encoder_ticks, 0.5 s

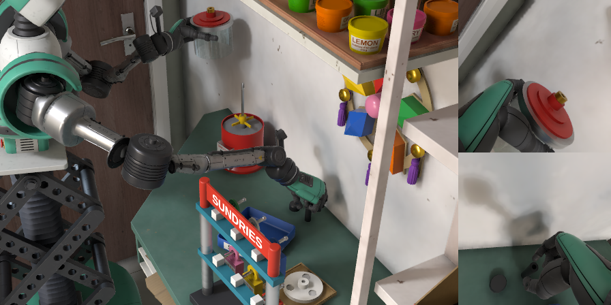R joints 78 51 -91 70 57 -41 64, 655 -349 50, 9 19 -98, 91 -42 0, 19, tips 15 23 125, 15 71 125, 6 44 71, -10 40 65, -21 39 57. L joints 37 16 -44 126 -48 -100 136, 527 132 356, 99 -10 -11, -10 -100 0, 96, tips 15 14 122, 20 -112 120, 3 -110 124, -13 -109 121, -29 -103 103. Torso joints 279. Base. Camera 72 -1568 1147, 24 79 -57, 96 -29 0
2931,2634,1014,2843,2699,1585,2781,19,15,23,125,15,71,125,6,44,71,-10,40,65,-21,39,57,2463,2234,1548,3479,1506,909,3595,96,15,14,122,20,-112,120,3,-110,124,-13,-109,121,-29,-103,103,279,0,0,2048

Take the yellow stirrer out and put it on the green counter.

2957,2661,1031,2892,2706,1545,2776,19,15,23,125,15,70,125,6,44,74,-10,40,66,-21,39,59,2464,2234,1548,3481,1505,908,3594,95,13,-11,126,20,-107,122,5,-94,126,-11,-100,123,-28,-99,105,279,0,0,2048
